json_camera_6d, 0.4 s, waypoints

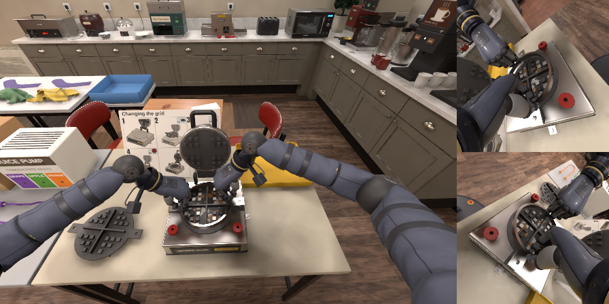R 6 152 628, 17 70 70, -96 27 -3, 0, tips 15 41 124, 17 54 126, 7 44 70, -10 40 62, -21 39 56. L -158 185 609, -4 74 68, -98 12 -18, 0, tips 15 -40 124, 17 -53 126, 6 -44 72, -10 -40 63, -21 -39 58. Base. Camera 1465, 0 -72 -69
{"right": {"position": [0.006, 0.152, 0.628], "rotation": [0.207, 0.667, -0.715, -0.964, 0.265, -0.031], "gripper": 0.000, "thumb": [0.015, 0.041, 0.124], "index": [0.017, 0.054, 0.126], "middle": [0.007, 0.044, 0.070], "ring": [-0.010, 0.040, 0.062], "little": [-0.021, 0.039, 0.056]}, "left": {"position": [-0.158, 0.185, 0.609], "rotation": [0.214, 0.667, -0.713, -0.976, 0.115, -0.185], "gripper": 0.000, "thumb": [0.015, -0.040, 0.124], "index": [0.017, -0.053, 0.126], "middle": [0.006, -0.044, 0.072], "ring": [-0.010, -0.040, 0.063], "little": [-0.021, -0.039, 0.058]}, "base": [0.000, 0.000, 0.000]}

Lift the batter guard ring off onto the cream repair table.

{"right": {"position": [0.008, 0.143, 0.619], "rotation": [0.206, 0.676, -0.707, -0.973, 0.219, -0.075], "gripper": 0.000, "thumb": [0.018, 0.063, 0.115], "index": [0.020, 0.031, 0.115], "middle": [0.007, 0.044, 0.065], "ring": [-0.010, 0.041, 0.057], "little": [-0.021, 0.040, 0.052]}, "left": {"position": [-0.157, 0.168, 0.592], "rotation": [0.215, 0.676, -0.705, -0.972, 0.077, -0.223], "gripper": 0.000, "thumb": [0.018, -0.061, 0.115], "index": [0.021, -0.030, 0.115], "middle": [0.006, -0.044, 0.067], "ring": [-0.010, -0.040, 0.059], "little": [-0.020, -0.040, 0.055]}, "base": [0.000, 0.000, 0.000]}
